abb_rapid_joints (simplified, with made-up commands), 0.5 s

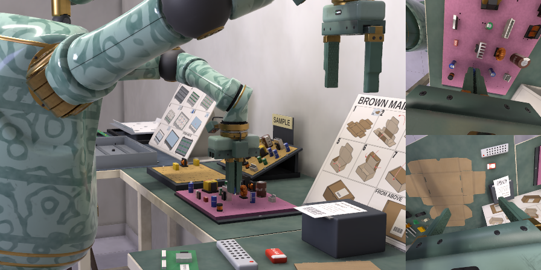R joints 139 58 -109 78 -126 138 147, 508 -426 322, 0 0 -100, 0 100 0, 110. L joints 105 16 -105 96 119 -90 22, 476 30 55, 0 0 -100, 100 10 0, 4. Torso joints 265. Base. Camera 26 -1262 374, 28 95 -14, 96 -28 0
T_ROB_R: MoveAbsJ [139.1,57.5,-108.8,77.9,-125.8,138.1,147.0], v10, fine, tool0;
T_ROB_R: g_MoveTo 110.0;
T_ROB_L: MoveAbsJ [104.5,15.5,-105.5,95.7,118.6,-90.0,21.6], v10, fine, tool0;
T_ROB_L: g_MoveTo 3.6;
Set_torso [264.9];
Set_base [0.0,0.0,0.0];

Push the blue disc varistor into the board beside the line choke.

T_ROB_L: MoveAbsJ [108.6,29.8,-105.4,106.8,120.6,-92.3,18.9], v200, fine, tool0;
T_ROB_L: g_MoveTo 0.5;
